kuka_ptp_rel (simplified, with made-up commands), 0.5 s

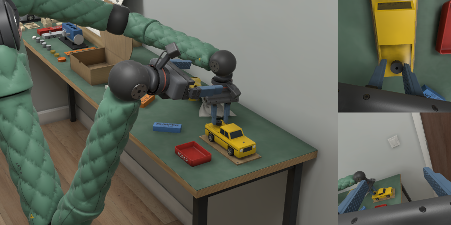R joints 8 16 45 144 -114 88 -3, 537 -465 441, 92 33 -20, 29 -93 -21, 110. L joints 67 23 -84 88 -111 86 -29, 795 -12 76, -1 0 -100, -100 7 1, 32. Torso joints 824. Base. Camera 71 -1605 935, 29 85 -43, 95 -32 0

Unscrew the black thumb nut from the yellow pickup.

R: PTP_REL {A1 0.04, A2 -0.01, A3 -0.20, A4 -0.22, A5 -0.18, A6 -0.08, A7 -0.09}
L: PTP_REL {A1 -0.60, A2 -0.16, A3 0.79, A4 -0.36, A5 -0.47, A6 0.48, A7 7.42}
L: GRIP(11.6)
SET_base({forward -0.3, left 0.1, turn_left 0.02})
